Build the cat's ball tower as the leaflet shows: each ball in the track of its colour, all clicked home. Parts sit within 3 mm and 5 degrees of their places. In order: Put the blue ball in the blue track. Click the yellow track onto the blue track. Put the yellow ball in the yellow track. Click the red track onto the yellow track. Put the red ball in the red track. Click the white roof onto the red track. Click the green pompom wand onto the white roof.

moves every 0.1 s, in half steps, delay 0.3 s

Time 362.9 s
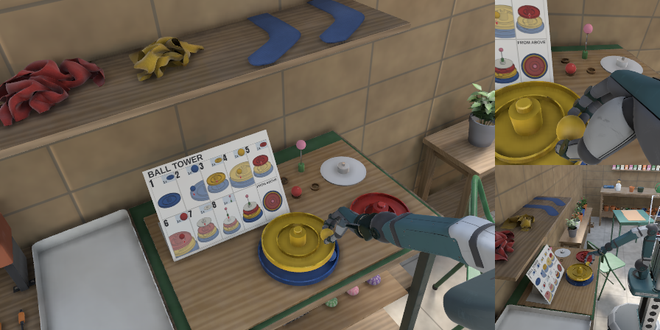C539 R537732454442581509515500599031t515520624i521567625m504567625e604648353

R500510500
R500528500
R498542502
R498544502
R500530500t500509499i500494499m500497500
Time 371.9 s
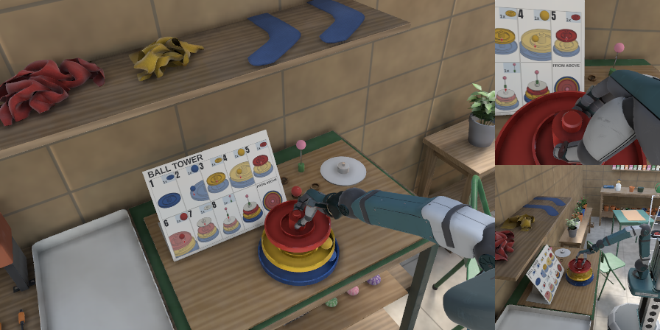C539 R516722462441581503504500600040t515516624i519571625m504571625e596649365

hold
R500506500500500500500
hold
hold
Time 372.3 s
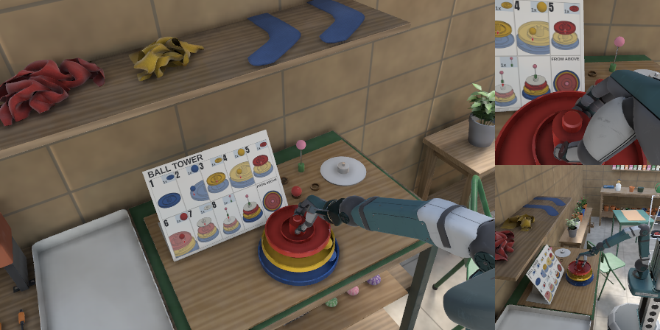C539 R517727462440580504505500600040t514516624i519571625m504571625e595649366

R500512500
R500520500
R500526500
R500532500
Rt504542486
hold
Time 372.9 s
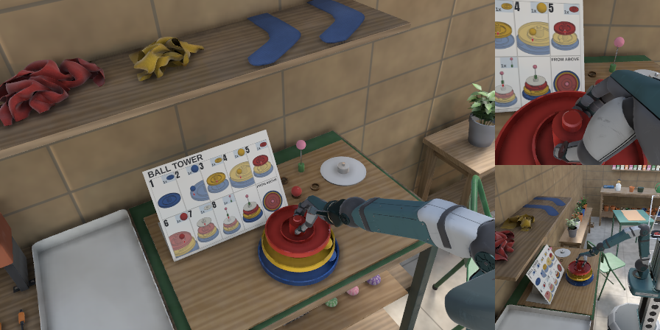C539 R517727462440580504505499600040t515516624i519571625m504571625e595649366

hold
R500518502
R500508502
R500500500
R500494500
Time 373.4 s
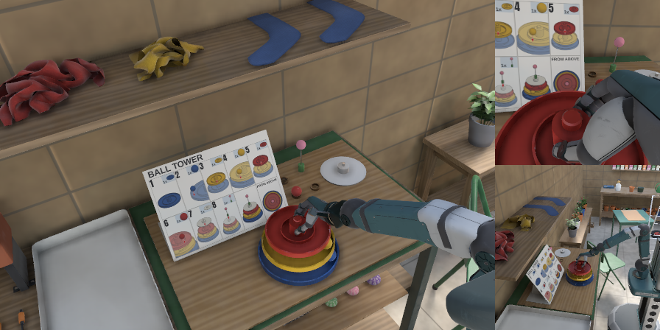C539 R517727462440580504505499600040t516516624i520571625m504571625e595649366

hold
hold
R500496500t504532492i501479494m501488497
Rt501511499i500493499m500496499
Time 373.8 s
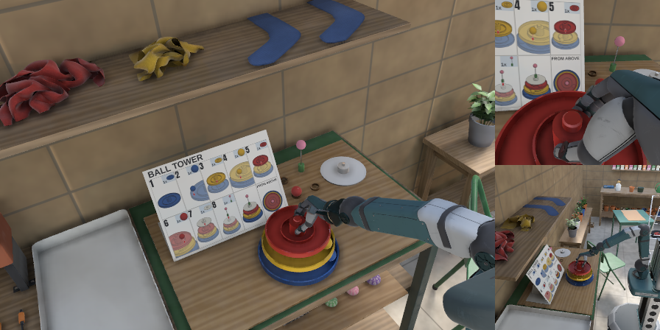C539 R517727462440580503505500600040t514516624i519571625m504571625e595649366

Rt500499500i500501500m500501500
Rt500497500i499503500m500503500
Rt500496500i499505500m500505500
Rt501493500i500511500m500511500
Rt501496500i501508500m500508500
Rt501499500i502505500
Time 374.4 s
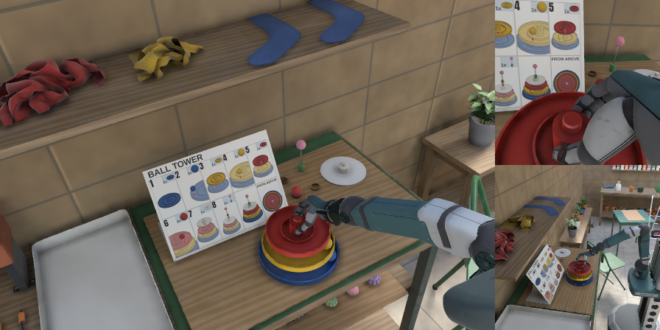C539 R517726462440580503505500600047t514513624i519575625m504575626e595649366

Rt500502500
Ri501500500
Rt500502500
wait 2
R506474500
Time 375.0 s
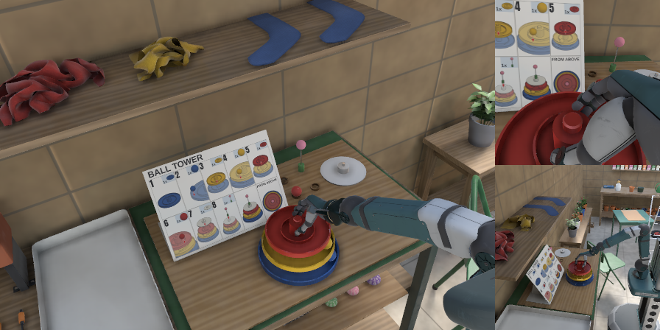C539 R517726462440580503505500600057t515511624i521583626m504583626e595649366

R512444501500502500500
R522414503500504500500
R528402509500506500500m501499500
R539412524500512502500t500505500i500497500m501498500
R548438544500516504500t500503500m500497500
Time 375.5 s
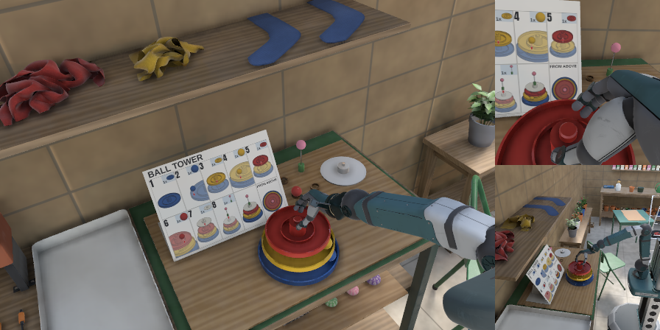C539 R519716462440580504507500600057t515511624i521583626m504583626e599648362

R543496562500518504500t500509499i500494499m500496499
R536550574500516504500t500499500i500500499m500499500
R524576583500514504500t500499500i500499500m500499500
R518578587502514504500t500498500
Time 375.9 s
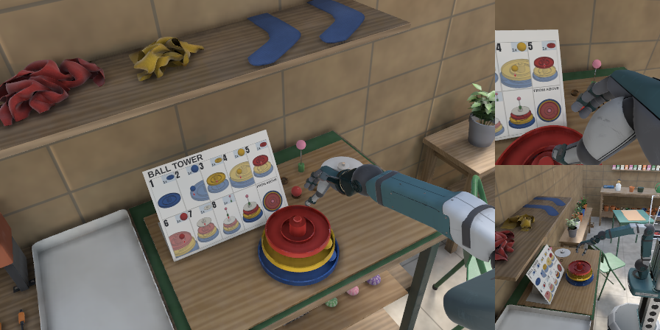C539 R526703468439579510515500599051t515514625i521580626m504580626e601648359

R513574591502512504500
R511572594502512504500
R507568596502510504500
R503566596502510504500
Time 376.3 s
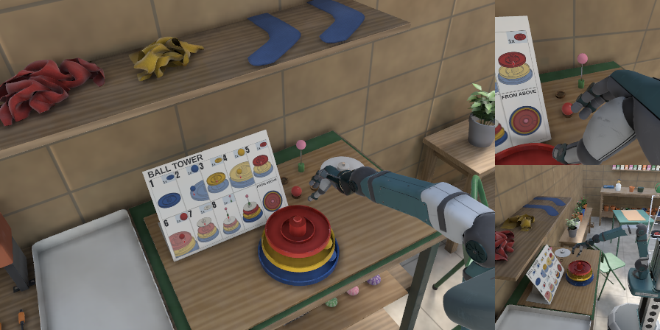C539 R531719488439577516526500597049t515515624i521578625m504579625e593651376

R501566596502508504500
R501560592502508504500
R500548576
R501536556502504502500
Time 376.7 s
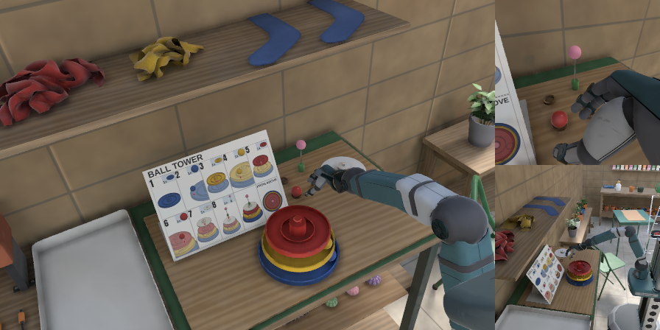C539 R531733508438576521533501595048t515515624i521578625m504579625e587658395

R502520530
hold
R502500502
hold
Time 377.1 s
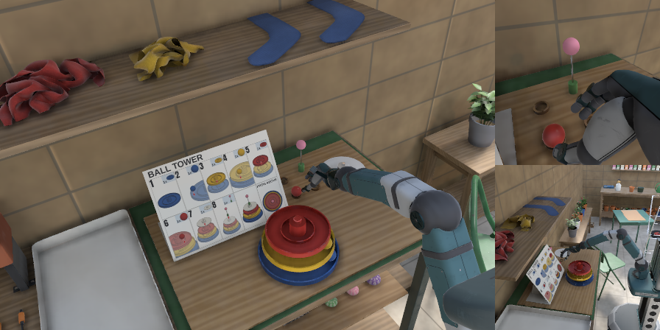C539 R530741520438575523535501594048t515515624i521578625m504579625e584665404

R500504502
R492516506
R483530513
R473542519500498500500
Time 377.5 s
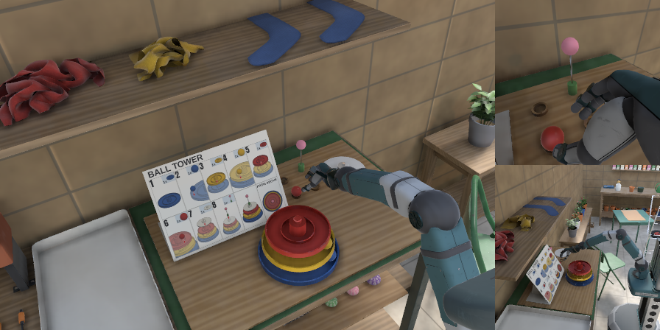C539 R530741520438575524536500593048t515515624i521578625m504579625e583666406

R469546520500496500500
R471540515
R477530511500498500500
R486516505502498500500
